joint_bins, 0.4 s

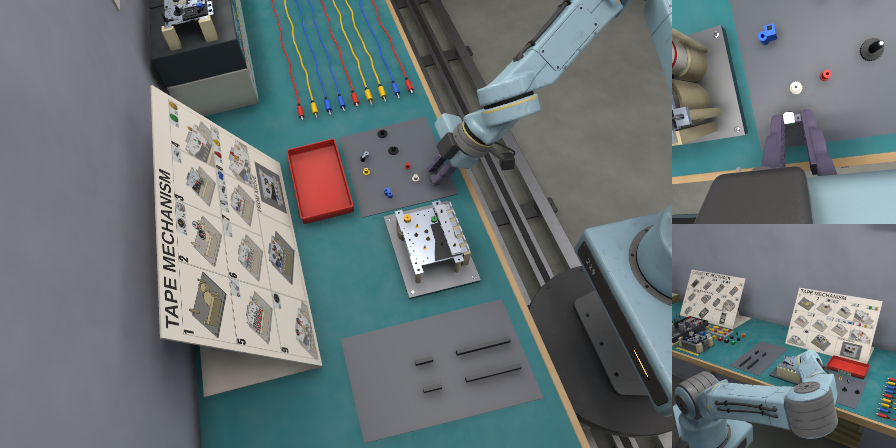R joints -79 -69 -94 135 -115 53 29, 417 -247 22, 54 1 -84, 2 -100 0, 18. Torso joints 379. Camera 622 276 791, 0 -52 -85, -97 19 -12

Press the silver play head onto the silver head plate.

125 132 129 126 136 131 124 63 128
